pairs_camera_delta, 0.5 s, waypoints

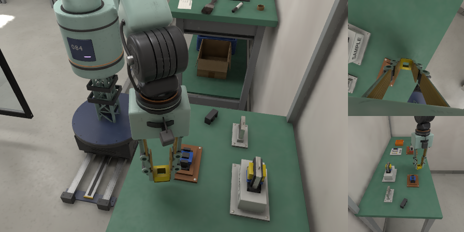R -32 139 702, -1 73 69, -100 6 -8, 40. Camera 676, 1 -71 -70

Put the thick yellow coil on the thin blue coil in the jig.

position x=+58 y=-51 z=+52 rotation rx=+1.1 ry=+11.1 rz=+10.5 grip=-6
